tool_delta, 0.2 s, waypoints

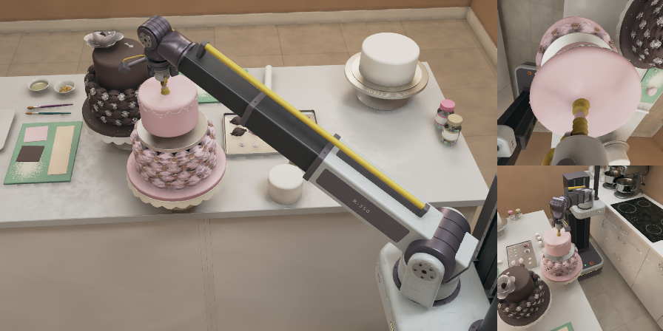R -223 975 1303, 3 100 9, -48 -6 88, 0. Camera 1374, 0 69 72, 100 0 0

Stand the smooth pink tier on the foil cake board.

R498497514
